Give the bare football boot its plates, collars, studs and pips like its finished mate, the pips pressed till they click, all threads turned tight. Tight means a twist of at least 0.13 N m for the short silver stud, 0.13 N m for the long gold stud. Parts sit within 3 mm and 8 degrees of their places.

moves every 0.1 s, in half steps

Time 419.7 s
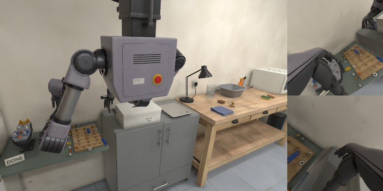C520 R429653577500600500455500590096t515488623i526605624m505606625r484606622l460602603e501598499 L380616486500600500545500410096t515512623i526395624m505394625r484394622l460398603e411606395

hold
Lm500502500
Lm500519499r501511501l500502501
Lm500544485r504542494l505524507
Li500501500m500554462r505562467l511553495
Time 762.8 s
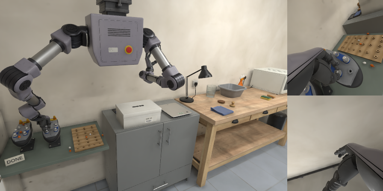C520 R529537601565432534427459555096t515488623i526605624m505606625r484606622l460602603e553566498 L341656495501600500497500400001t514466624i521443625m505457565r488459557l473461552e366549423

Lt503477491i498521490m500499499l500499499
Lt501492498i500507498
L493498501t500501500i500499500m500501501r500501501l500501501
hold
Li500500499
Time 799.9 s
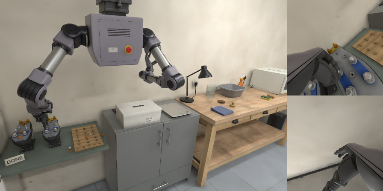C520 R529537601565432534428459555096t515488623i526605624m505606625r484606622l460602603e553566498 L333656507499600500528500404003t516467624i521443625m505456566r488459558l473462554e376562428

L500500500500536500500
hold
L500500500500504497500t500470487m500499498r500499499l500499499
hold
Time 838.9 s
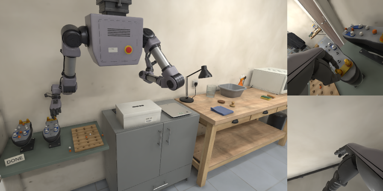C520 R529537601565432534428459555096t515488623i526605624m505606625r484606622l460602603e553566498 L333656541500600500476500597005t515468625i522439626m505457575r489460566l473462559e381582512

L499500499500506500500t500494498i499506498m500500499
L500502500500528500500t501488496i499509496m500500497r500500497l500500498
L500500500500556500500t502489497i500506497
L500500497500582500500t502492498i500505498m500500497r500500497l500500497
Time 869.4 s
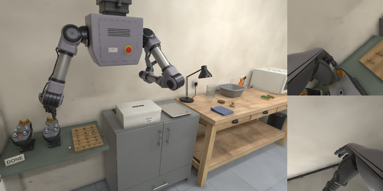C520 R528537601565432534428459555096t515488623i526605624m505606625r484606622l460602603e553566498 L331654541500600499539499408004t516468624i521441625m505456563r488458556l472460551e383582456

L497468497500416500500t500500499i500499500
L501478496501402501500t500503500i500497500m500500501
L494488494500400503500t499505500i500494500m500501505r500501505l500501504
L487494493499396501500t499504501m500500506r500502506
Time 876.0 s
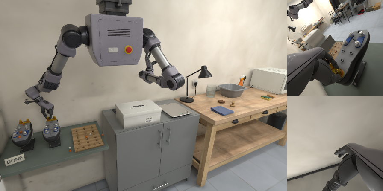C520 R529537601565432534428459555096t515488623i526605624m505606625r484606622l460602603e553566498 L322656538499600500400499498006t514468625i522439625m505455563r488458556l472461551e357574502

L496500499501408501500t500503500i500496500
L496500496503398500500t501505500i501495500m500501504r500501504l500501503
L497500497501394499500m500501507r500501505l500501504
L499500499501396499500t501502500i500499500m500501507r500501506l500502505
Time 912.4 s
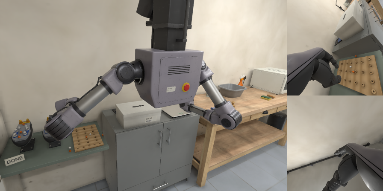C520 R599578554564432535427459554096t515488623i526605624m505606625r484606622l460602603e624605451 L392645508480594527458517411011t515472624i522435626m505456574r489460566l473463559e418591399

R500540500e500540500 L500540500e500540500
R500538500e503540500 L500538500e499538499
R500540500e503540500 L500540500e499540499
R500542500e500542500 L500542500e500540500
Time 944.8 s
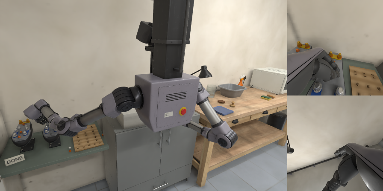C520 R599607554564432535427459554096t515488623i526605624m505606625r484606622l460602603e626636451 L339655521548576544577487437000t515460625i521449626m505456574r489459566l473463559e405618443

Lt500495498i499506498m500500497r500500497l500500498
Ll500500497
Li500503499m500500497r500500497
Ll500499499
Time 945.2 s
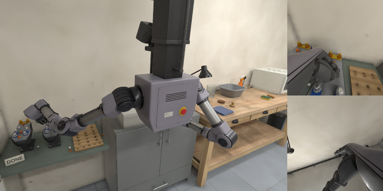C520 R599607554564432535427459554096t515488623i526605624m505606625r484606622l460602603e626636451 L339655521548576544577487437000t514460624i521451625m505456571r489459563l473463556e405618443

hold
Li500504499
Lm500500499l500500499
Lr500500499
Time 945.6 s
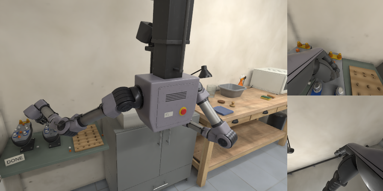C520 R599607554564432535427459554096t515488623i526605624m505606625r484606622l460602603e626636451 L339655521548576544577487437000t514460624i521450625m505456569r489459562l473462556e405618443

hold
L501498501
L520494506489500500500t501498499i500501500m500500501r500500501
L544492511472498499500t501505500i501493501m500500503r500500503l500500502
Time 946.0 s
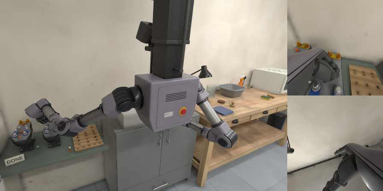C520 R599607554564432535427459554096t515488623i526605624m505606625r484606622l460602603e626636451 L342654522549578539577484438000t515460624i521450626m505456569r489459562l473462555e405619443

L574500523459492506500t500511500i501487500m500500505r500500505l500500504
L595510528451484516500t500511500i502483501
L601514520456470520500t500507500i501490499
L596512508464458523500i500497499m500500501
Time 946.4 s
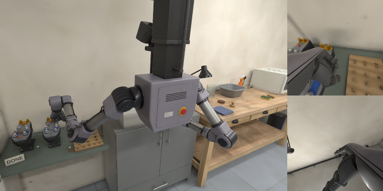C520 R599607554564432535427459554096t515488623i526605624m505606625r484606622l460602603e625636451 L360656525534592519588476459011t515471624i522435626m505456574r489459566l473462559e415632447

L581514489472448523500i500501499
L570518475481440521500
L558530459487434518500
L547544448490434515500
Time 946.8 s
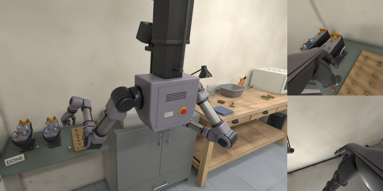C520 R599607554564432535427459554096t515488623i526605624m505606625r484606622l460602603e625636451 L373661519512598517599487504011t515472624i522436625m505456574r489459566l473462559e434646452

L533564441488436511500
L522586436484438507500
L509598437482448504500
L500602436482458504500
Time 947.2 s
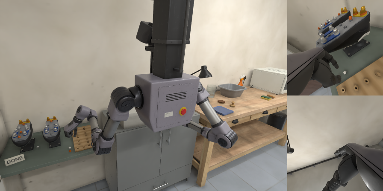C520 R599607554564432535427459554096t515488623i526605624m505606625r484606622l460602603e626636451 L377679505501600509589495545011t515472624i522436625m505456574r489459566l473462559e446653450

L496586446483470502500
L495566460486480500500
L496542476492488500500
L498528483494494500500
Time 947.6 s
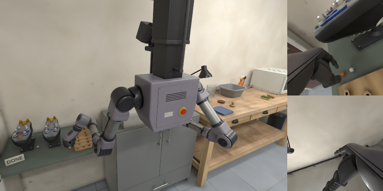C520 R599607554564432535427459554096t515488623i526605624m505606625r484606622l460602603e626636451 L376692497500600501582500557011t515472624i522436625m505456574r489459566l473462559e449654448

L499514490
hold
hold
L500500500
hold
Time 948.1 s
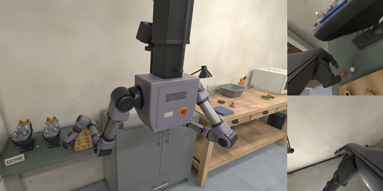C520 R599607554564432535427459554096t515488623i526605624m505606625r484606622l460602603e626636451 L376693496500600500582500557011t515472624i522436625m505456574r489459566l473462559e449654448

L500500500500498500500
hold
hold
hold
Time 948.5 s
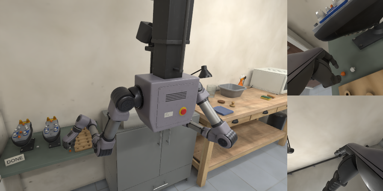C520 R599607554564432535427459554096t515488623i526605624m505606625r484606622l460602603e626636451 L376693496500600500581500558011t515472624i522436625m505456574r489459566l473462559e449654448

L498510504
L496520507500498500500
L496522507
L496520507500498500500
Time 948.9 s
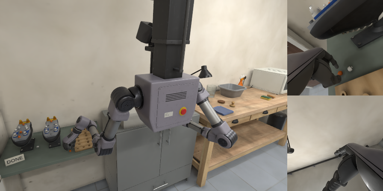C520 R599607554564432535427459554096t515488623i526605624m505606625r484606622l460602603e626636451 L375697497500600500581500559011t515472624i522436625m505456574r489459566l473462559e449654450

L496518504
L499514501
L500512500
L501508499
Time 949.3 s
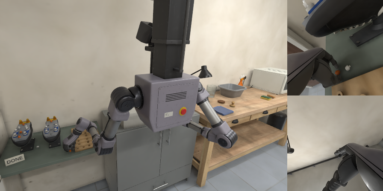C520 R599607554564432535427459554096t515488623i526605624m505606625r484606622l460602603e626636451 L375700498500600500580500559011t515472624i522436625m505456574r489459566l473462559e449654451

L500504500
hold
Lt500499500
hold
Li500501500
L500502497t501495500i500504500
L502502496
L502502496t500495500i499504500
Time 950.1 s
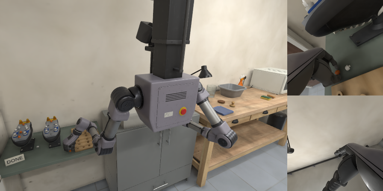C520 R599607554564432535427459554096t515488623i526605624m505606625r484606622l460602603e626636451 L375700497500600500581500559007t515469624i522439625m505456574r489459566l473462559e449654450

Lt500495500i500504500
Lt500495500i500504500
Lt500494500
Lt501495498i500503498m500500499
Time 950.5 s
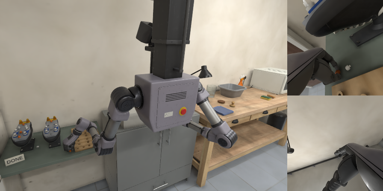C520 R599607554564432535427459554096t515488623i526605624m505606625r484606622l460602603e626636451 L375700497500600500581500559003t515467625i521442626m505456574r489459566l473462559e449654450

Lt501493498i500505498m500500497r500500497l500500498
L500502497
L500498497t500492498i499507498m500500497r500500497l500500498
L501496499m500500497r500500497l500500498
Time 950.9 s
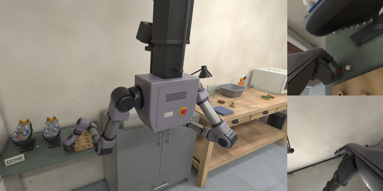C520 R599607554564432535427459554096t515488623i526605624m505606625r484606622l460602603e626636451 L375700497500600500580500559002t515466625i521442625m505456571r489459563l473462557e449654450

L500488500t501493498m500500497l500500498
L500482503500502500500m500500497r500500497l500500498
L500480503500514500500
L504480504500530500500t502493498m500500498r500499498l500499498
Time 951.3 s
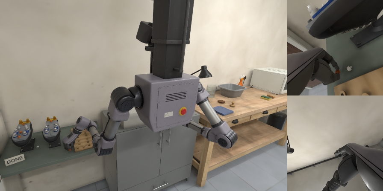C520 R599607554564432535427459554096t515488623i526605624m505606625r484606622l460602603e626636451 L375697497500600500583500556001t514465625i521442625m505456567r489459560l473462555e449654449

L510482507500550500500
L511484512501564499500
L514486515501568499500
L515486516500570500500
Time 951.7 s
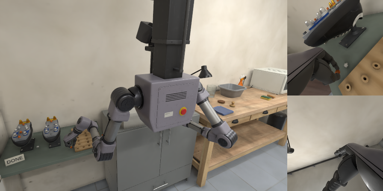C520 R599607554564432535427459554096t515488623i526605624m505606625r484606622l460602603e626636452 L377693500500600500599500517001t514465624i521442625m505456566r488458558l473461553e451656439

L515490516500570500500
L515494516501568499500
L515494516501570499500
L515494516501570499500
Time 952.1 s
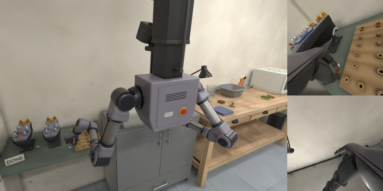C520 R599607554564432535427459554096t515488623i526605624m505606625r484606622l460602603e626636452 L381691503500600499594499466001t514465624i521442625m505456566r488458558l473461553e449655428

L517496517501568499500
L515496519501568499500
L515498519501570499500
L515498519501570499500
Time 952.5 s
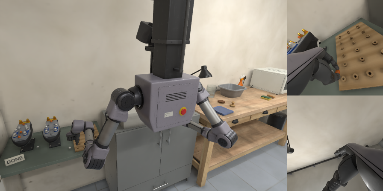C520 R599607554564432535427459554096t515488623i526605624m505606625r484606622l460602603e626636452 L384690507500600499565499424001t514465624i521442625m505456566r488458558l473461553e442651420

L515498516501570499500
L517500517500570497500t503493498
L514500517500568497500
L515500519500568497500
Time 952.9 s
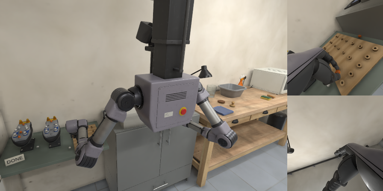C520 R599607554564432535427459554096t515488623i526605624m505606625r484606622l460602603e626636451 L388690511500600499520499402001t515466625i521442625m505456566r488458558l473461553e434646419

L514502517501570499500
L515504516500570497500
L515506516499570499500
L514508517500570500500
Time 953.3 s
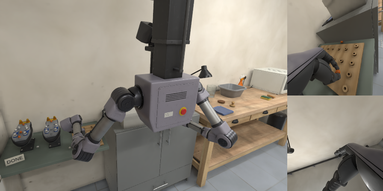C520 R599607554564432535427459554096t515488623i526605624m505606625r484606622l460602603e626636451 L391691514500600499469499405002t515466625i521442625m505456566r488458558l473461553e428643428

L514510517501570499500
L514512515500568497500
L508514512499554499500
L506516506499538501500
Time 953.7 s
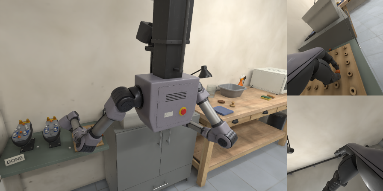C520 R599607554564432535427459554096t515488623i526605624m505606625r484606622l460602603e626636451 L393694517501600499429500429001t515466625i521442625m505456566r488458558l473461553e427643443

L503516500499522501500
L501514499
L499512501500500500500
L499510501
